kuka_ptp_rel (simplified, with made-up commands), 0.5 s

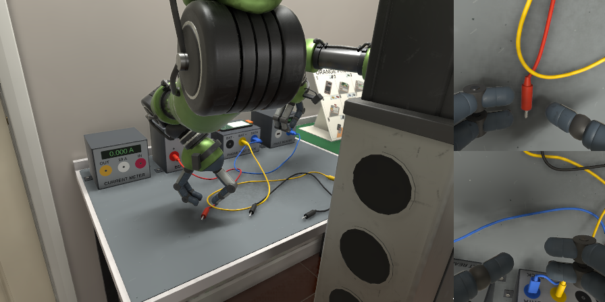R joints -17 -20 112 -40 -87 -88, 363 -207 113, 9 3 -100, -30 95 0, 26, tips 0 -22 130, 12 21 131, -12 21 130. L joints -8 -21 97 33 -105 50, 244 134 29, -4 -4 -100, -74 -67 6, 26, tips 0 22 129, 12 -21 131, -12 -21 131. Torso joints 825. Base. Camera -267 402 392, 78 -49 -38, -53 -85 1

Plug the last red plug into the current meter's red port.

R: GRIP(26.2)
L: PTP_REL {A1 -0.45, A2 1.28, A3 -4.81, A4 -0.27, A5 3.72, A6 -1.29}
L: GRIP(26.6)
